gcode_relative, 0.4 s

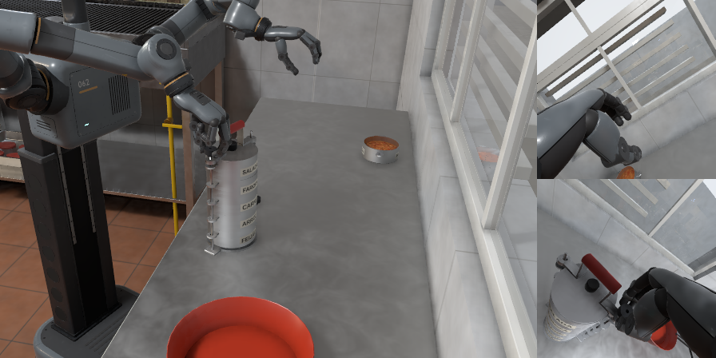R 572 -110 274, 0 0 -100, 99 16 0, 19, tips 17 28 123, 25 63 125, 6 64 124, -14 43 56. L 559 327 359, 54 12 -83, -77 -33 -55, 47, tips 17 -15 124, 26 -78 125, 6 -79 125, -15 -79 121. Base. Camera 1217 -934 764, -45 75 -47, 85 53 3

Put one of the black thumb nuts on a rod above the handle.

T1 G91 G1 X0.0 Y0.2 Z-0.2 A-0.1 B0.2 C1.4 S3.3
T2 G91 G1 X0.0 Y0.0 Z0.0 A0.0 B0.0 C0.0 S47.1
